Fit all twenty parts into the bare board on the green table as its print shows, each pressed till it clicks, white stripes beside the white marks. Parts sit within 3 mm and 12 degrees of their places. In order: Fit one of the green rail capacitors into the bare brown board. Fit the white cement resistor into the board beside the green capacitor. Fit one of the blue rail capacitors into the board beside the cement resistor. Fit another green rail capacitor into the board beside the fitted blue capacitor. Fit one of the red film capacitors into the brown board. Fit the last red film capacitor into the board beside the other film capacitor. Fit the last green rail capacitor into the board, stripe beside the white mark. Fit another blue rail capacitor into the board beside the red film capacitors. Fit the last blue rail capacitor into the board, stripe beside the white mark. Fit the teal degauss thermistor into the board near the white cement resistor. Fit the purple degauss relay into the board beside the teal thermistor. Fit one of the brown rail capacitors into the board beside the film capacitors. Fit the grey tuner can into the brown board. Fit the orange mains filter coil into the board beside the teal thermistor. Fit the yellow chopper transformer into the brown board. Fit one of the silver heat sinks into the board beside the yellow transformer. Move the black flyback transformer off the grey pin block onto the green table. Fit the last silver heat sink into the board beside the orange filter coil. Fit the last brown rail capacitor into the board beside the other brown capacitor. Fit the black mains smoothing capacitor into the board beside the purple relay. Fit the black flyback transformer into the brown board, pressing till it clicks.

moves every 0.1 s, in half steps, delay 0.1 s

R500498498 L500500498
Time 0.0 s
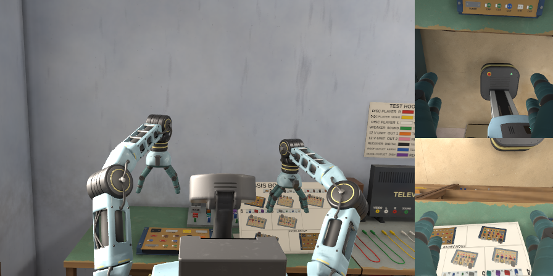C509 R575610548500600500400500495112t519434631i519566631m481566631r481434631e600578480 L461591533500600500600500505112t519566631i519434631m481434631r481566631e438568467

L500498498
R498492498e498494502 L500492498e502494502
R498486498e498486502 L498486498e500486502
R498476498e498476502 L498476498e500478502
R500468496e498470502 L498468496e500470502
R500458498e498462502 L498460496e500462502
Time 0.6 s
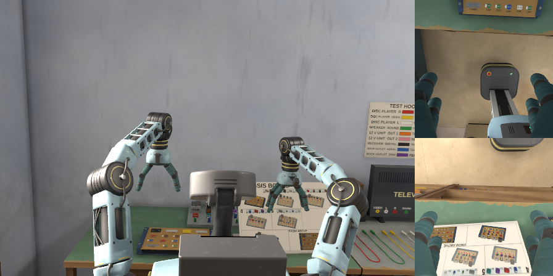C509 R575607548500600500400500495112t519434631i519566631m481566631r481434631e600576480 L461588534500600500600500505112t519566631i519434631m481434631r481566631e438566468

R500450498e498454504 L500452498e502454502
R498442498e498448504 L500444498e502448504
R498436498e496444504 L500436498e506446506
R498432498e494442504 L498432498e508446506
R500434498e494442504 L498434498e506446506
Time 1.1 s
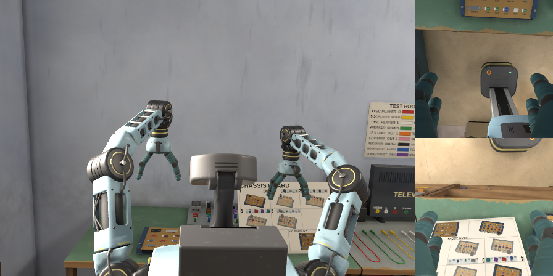C509 R575597548500600500400500495112t519434631i519566631m481566631r481434631e600567480 L461578534500600500600500505112t519566631i519434631m481434631r481566631e438557468

R500440496e496444502 L498440498e504446504
R500444496e498446502 L498444498e502446504
R498444498e498446502 L500444496e502446502
R498444498e498446504 L500444496e500446502
R498442498e498446504 L500442496e502446502
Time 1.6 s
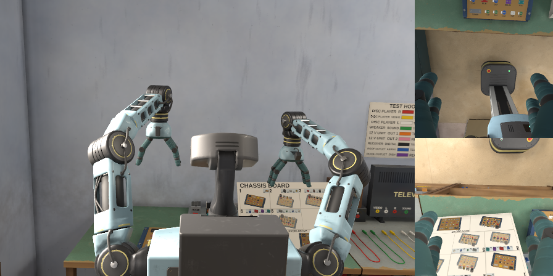C509 R575585548500600500400500495112t519434631i519566631m481566631r481434631e599556480 L461565534500600500600500505112t519566631i519434631m481434631r481566631e439546468

R500444498e500446502 L498446498e500446502
R500444498e498444502 L498444498e502446504
R500444498e500444502 L498446498e500446502
R498442496e498444502 L498442498e502446504
R498442496e498446502 L498444498e502446504
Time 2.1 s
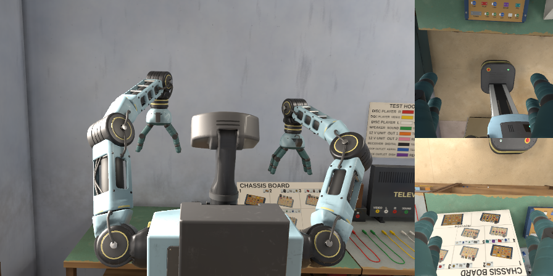C509 R576573548500600500400500495112t519434631i519566631m481566631r481434631e599544480 L461554534500600500600500505112t519566631i519434631m481434631r481566631e439534468

R498444496e498446502 L500444496e502446504
R500446498e498446504 L500446496e500446502
R500442498e498446504 L500442496e502446504
R500442498e498446504 L498442498e502446504
R498444498e498446504 L498444498e502446504
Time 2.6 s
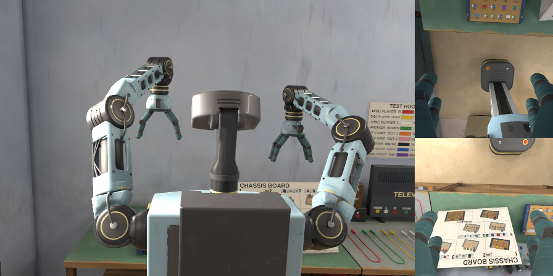C509 R576562548500600500400500495112t519434631i519566631m481566631r481434631e599533480 L461543533500600500600500505112t519566631i519434631m481434631r481566631e439523468

R498446498e498446502 L498446498e500446502
R498442496e498444502 L498444496e502446504
R500442496e498446502 L498444496e502446504
R500444496e498446502 L500444496e502446504
R500444498e498446504 L500442498e504446504
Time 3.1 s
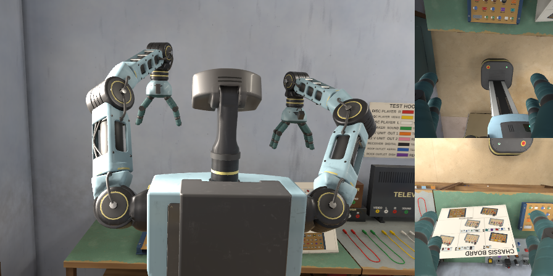C509 R575552548500600500400500495112t519434631i519566631m481566631r481434631e599522480 L461533534500600500600500505112t519566631i519434631m481434631r481566631e439512468

R498444498e498444504 L500444498e502444504
R498442498e498444504 L498444498e502444502
R498442496e498444504 L498444496e500444502
R498442496e498444502 L498442496e502446504
R500442496e498446502 L498442496e502446504
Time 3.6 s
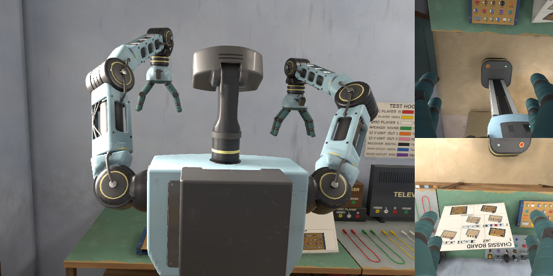C509 R575539548500600500400500495112t519434631i519566631m481566631r481434631e599510480 L461520534500600500600500505112t519566631i519434631m481434631r481566631e439500468

R500444498e498446504 L498444496e502446504
R500444498e498446504 L500444498e502446504
R498442498e498444504 L500444498e502446504
R498442496e498444502 L500444498e502444504
R498442496e498444502 L498444496e502444502
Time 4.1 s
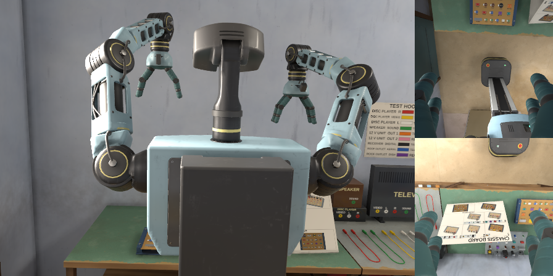C509 R576528549500600500400500495112t519434631i519566631m481566631r481434631e599499480 L461509534500600500600500505112t519566631i519434631m481434631r481566631e439489468

R498442496e498444504 L498442496e502446504
R498444496e498446504 L498442496e502446504
R498444498e498446504 L498444496e500446504
R500450498e500446502 L498450498e498446502
R500456498e502446502 L498456498e494444500
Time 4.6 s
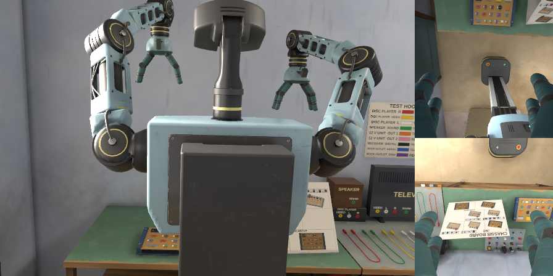C509 R575517548500600500400500495112t519434631i519566631m481566631r481434631e600488480 L461498534500600500600500505112t519566631i519434631m481434631r481566631e439477468

R500464496e502456502 L498464496e496454500
R498472496e500468502 L500472496e498468500
R498480496e498482504 L500482496e502482502
hold
hold
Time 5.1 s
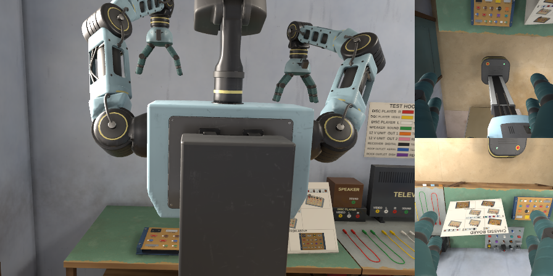C509 R575511548500600500400500495112t519434631i519566631m481566631r481434631e600479479 L461492534500600500600500505112t519566631i519434631m481434631r481566631e438469467

hold
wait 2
B500499502
B500497507
B501493515
B501490522
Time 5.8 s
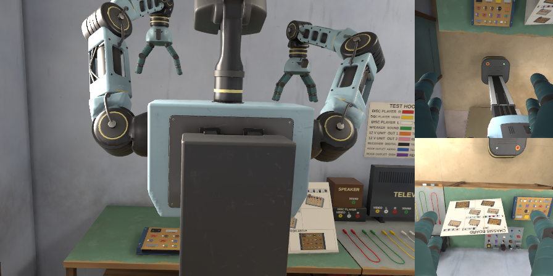C509 R575510549500600500400500494112t519434631i519566631m481566631r481434631e600479480 L460491533500600500600500506112t519566631i519434631m481434631r481566631e438468467

B502487529
B502484536
B503481543
B503478549
B504476554
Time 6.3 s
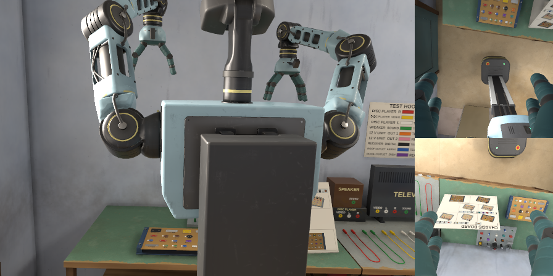C509 R567510557500600500402500483112t519434631i519566631m481566631r481434631e600479491 L455491528500600500598500517112t519566631i519434631m481434631r481566631e441468460

B504474559
B505471565
B506469570
B506467574
B506466577
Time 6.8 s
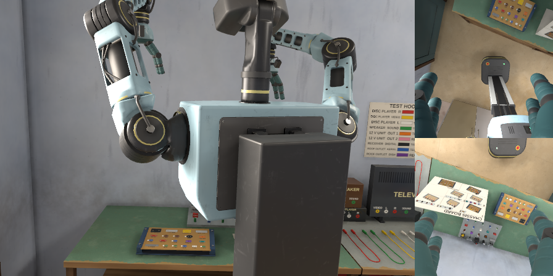C509 R550510569500600500408500461112t519434631i519566631m481566631r481434631e596479513 L446491517500600500592500539112t519566631i519434631m481434631r481566631e448468447

B506464581
B507463584
B507462586
B507462587
B507461588
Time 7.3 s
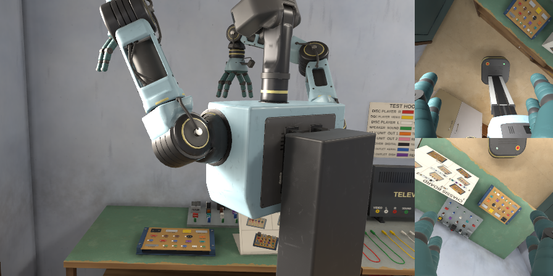C509 R523510580500600500423500436112t519434631i519566631m481566631r481434631e584479539 L440491499500600500577500564112t519566631i519434631m481434631r481566631e461468433

B508461588
B508461588
B507462587
B507462585
B507463583
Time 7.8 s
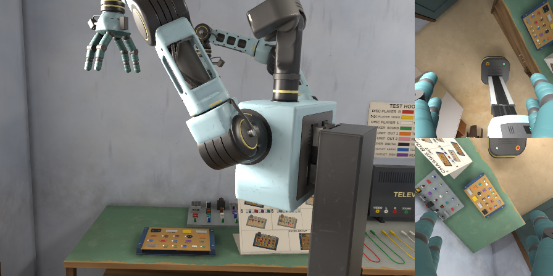C509 R492510582500600500447500415112t519434631i519566631m481566631r481434631e562479562 L438491479500600500553500585112t519566631i519434631m481434631r481566631e479468423

B507465580
B506466577
B505467574
B505469570
B505472565
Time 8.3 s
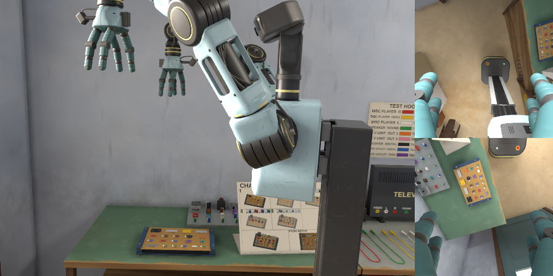C509 R464510575500600500474500404112t519434631i519566631m481566631r481434631e538479577 L442491461500600500526500596112t519566631i519434631m481434631r481566631e498468419

B505474559
B504476553
B503479548
B502482542
B502484535
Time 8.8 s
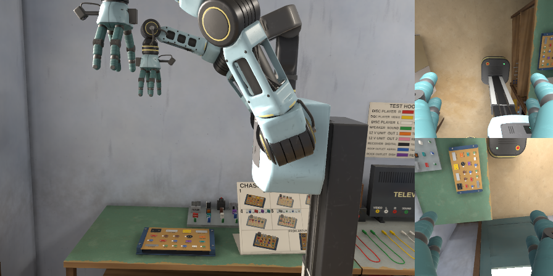C509 R448510566500600500493500400112t519434631i519566631m481566631r481434631e518479582 L448491450500600500507500600112t519566631i519434631m481434631r481566631e512468419

B502487528
B501490521
B501494514
B500497507
hold
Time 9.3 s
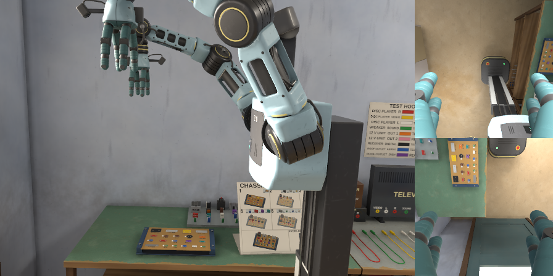C509 R439510560500600500504500400112t519434631i519566631m481566631r481434631e508479583 L452491445500600500496500600112t519566631i519434631m481434631r481566631e518468421

hold
hold
hold
hold
hold
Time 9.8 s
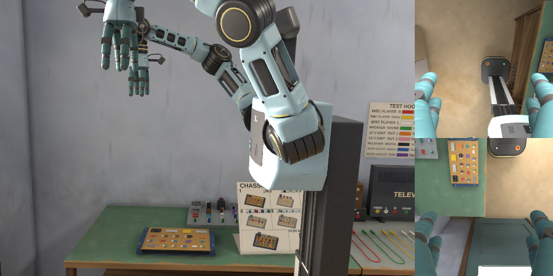C509 R439510559500600500504500400112t519434631i519566631m481566631r481434631e508479583 L453491444500600500496500600112t519566631i519434631m481434631r481566631e518468421

E489505
E465517
E432533
E398550
E371563
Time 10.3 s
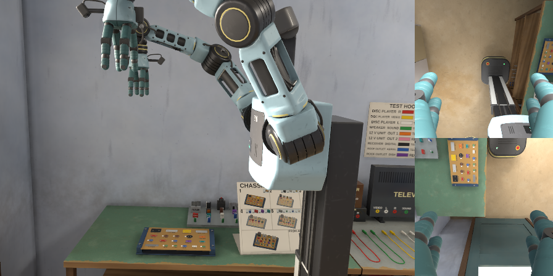C509 R439510559500600500504500400112t519434631i519566631m481566631r481434631e508479583 L452491444500600500496500600112t519566631i519434631m481434631r481566631e518468421

E356571
E355572
E367565
E392553
E427536
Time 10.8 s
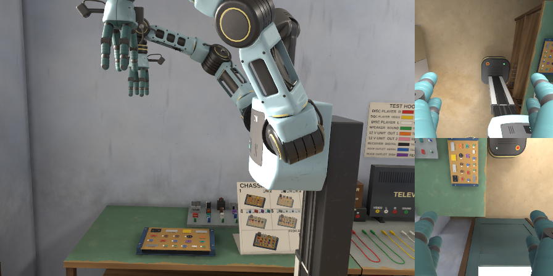C509 R439510559500600500504500400112t519434631i519566631m481566631r481434631e508479583 L452491444500600500496500600112t519566631i519434631m481434631r481566631e518468421

hold
hold
hold
hold
hold
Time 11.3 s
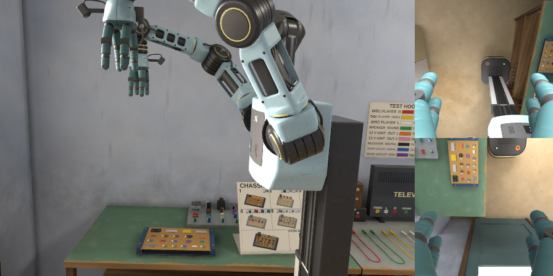C509 R439510559500600500504500400112t519434631i519566631m481566631r481434631e508479583 L452491444500600500496500600112t519566631i519434631m481434631r481566631e518468421

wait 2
R504500498
R501506494497494501500
R498518485494488499500
R492532472488476497500
R487546459480466498500
R485560447475456499500e467540515
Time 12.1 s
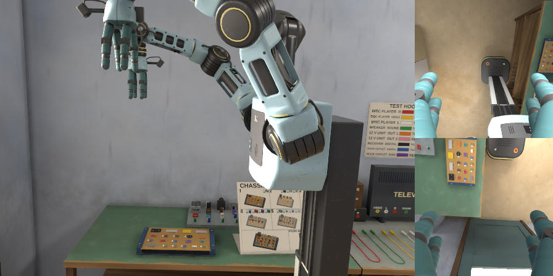C509 R438513557501600497510497401112t519434631i519566631m481566631r481434631e507480584 L452491444500600500496500600112t519566631i519434631m481434631r481566631e518468421

R485572435468448499500e464550520
R487580425461440502500e461562526
R491582415452434506500e462570528
R495584408444432511500e463582534
R500580407436430517500e466594538
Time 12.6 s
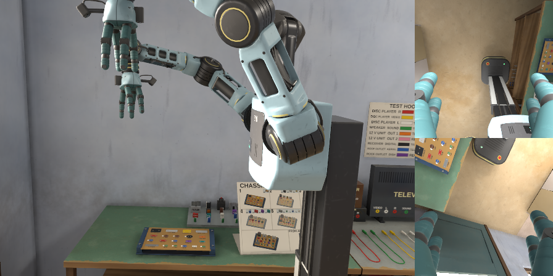C509 R435529542507596473549473417112t519434631i519566631m481566631r481434631e500489587 L452491444500600500496500600112t519566631i519434631m481434631r481566631e518468421

R505572407429432525500e473598540
R507560411424436533500e483608544
R508546421418442544500e494610545
R506532436417452553500e506618548
R500522458416464561500e521616550
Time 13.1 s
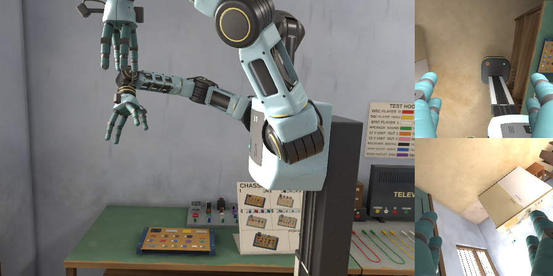C509 R436542523513574434584457468112t519434631i519566631m481566631r481434631e495509595 L452491444500600500496500600112t519566631i519434631m481434631r481566631e518468421

R493518481419480565500e536616552
R484526507422500563500e551612552 Le496500502
R477548535430520554500e566606549
R469584563437540539500e577594547
R465630596448558520500e588582544
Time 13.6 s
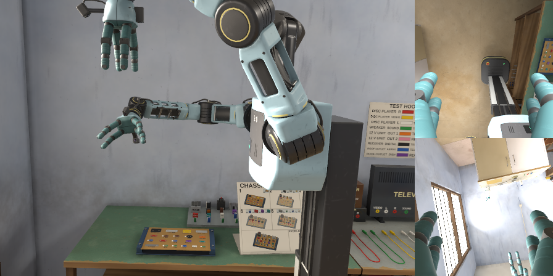C509 R432547521496532405598485491112t519434631i519566631m481566631r481434631e502531606 L452491444500600500496500600112t519566631i519434631m481434631r481566631e518468421

R469680624464574502500e593566540
R486724655483586485500e595548536
R512758680505592473500
R545780696527596460500
R569780691538598441500
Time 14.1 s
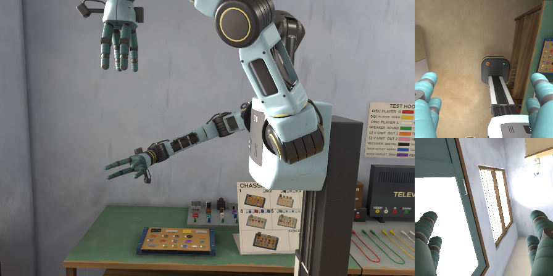C509 R427586549447516417581478445112t519434631i519566631m481566631r481434631e521544614 L452491444500600500496500600112t519566631i519434631m481434631r481566631e518468421

R573752654535598423500
R558700601519596414500
R538640546501594414500e516546489
R523586509486594419500e507556481
R517546491478596428500e503560476
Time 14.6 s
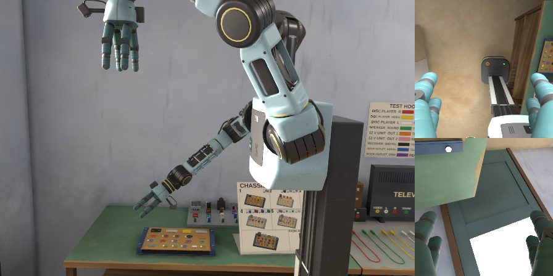C509 R436630575429561466514464408112t519434631i519566631m481566631r481434631e532549616 L452491444500600500496500600112t519566631i519434631m481434631r481566631e518468421

R524522487476596436500e505562473
R538510491477594442500e508560472
R551500496479592445500e510558471
R563494501482588449500e513554471
R571488503485584451500e516552470
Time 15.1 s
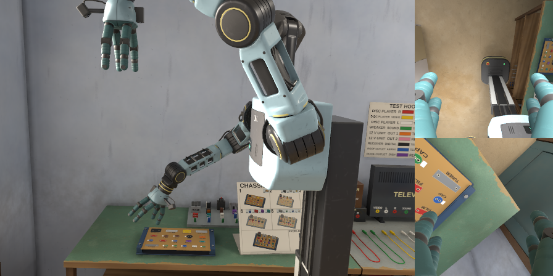C509 R441635574447584493447461425112t519434631i519566631m481566631r481434631e534560612 L452491444500600500496500600112t519566631i519434631m481434631r481566631e518468421

R576484506487578455500e518546471
R576482509491570457500e517542473
R575480511493564461500e516538474
R571480510496556465500e514532476
R567480510498548468500e512528479
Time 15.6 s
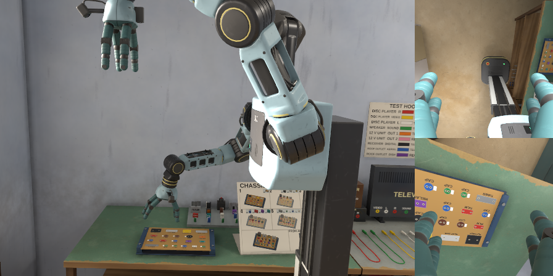C509 R458633577479598507406482471112t519434631i519566631m481566631r481434631e538569607 L452491444500600500496500600112t519566631i519434631m481434631r481566631e518468421

R557480506499540474500e511522481
R548482506501532479500e508520484
R535486505502524485500
R524490503502516489500
hold
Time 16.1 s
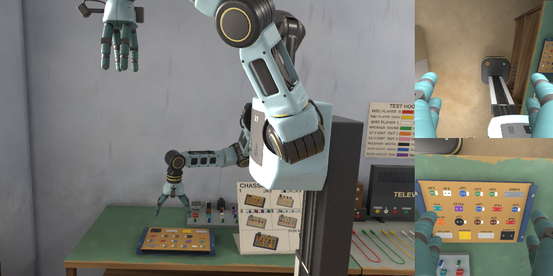C509 R469630579498600510400498496112t519434631i519566631m481566631r481434631e541573604 L452491444500600500496500600112t519566631i519434631m481434631r481566631e518468421

hold
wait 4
R504498498
hold
R504496498
hold
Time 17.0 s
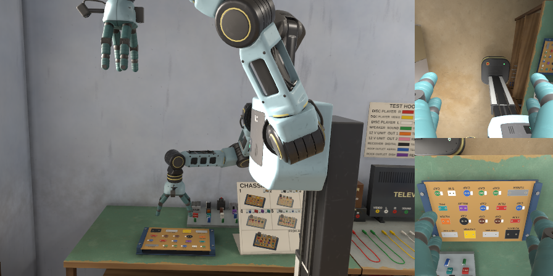C509 R470629579500599510400500498112t519434631i519566631m481566631r481434631e541573603 L452491444500600500496500600112t519566631i519434631m481434631r481566631e518468421

hold
hold
R502484501
R503468507500498500500
R503450518500490500500
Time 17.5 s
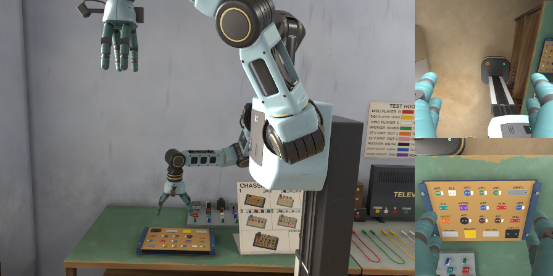C509 R470628579500599510400500498112t519434631i519566631m481566631r481434631e541573604 L452491444500600500496500600112t519566631i519434631m481434631r481566631e518468421

R506438536500480500500
R508430563500470500500
R513426587500464500500e530438544
R519432607500460500500e543438538
R525438620500458500500e552450527
